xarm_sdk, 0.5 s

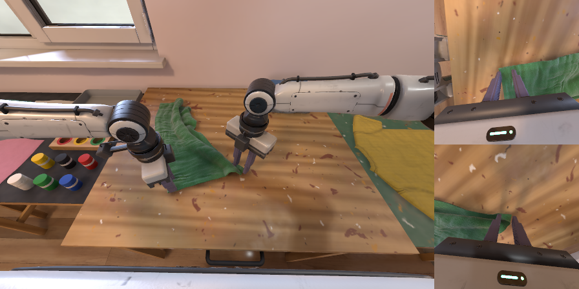R 426 -76 850, -4 4 -100, -67 -74 0, 31. L 362 147 848, 2 -5 -100, 94 34 0, 30. Base. Camera 147 1 1301, 63 1 -77, 1 -100 0
right.set_servo_cartesian([426.1, -76.1, 850.1, -179.9, 3.3, -42.1])
right.set_gripper_position(205)
left.set_servo_cartesian([362.0, 147.3, 848.2, -179.9, 3.2, 109.9])
left.set_gripper_position(196)
base.move(0.0, 0.0, 0.0)

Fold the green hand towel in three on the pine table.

right.set_servo_cartesian([426.0, -76.1, 842.8, -179.9, 3.3, -42.2])
left.set_servo_cartesian([362.0, 147.2, 843.5, -179.9, 3.2, 109.9])
base.move(-0.1, 0.0, 0.0)
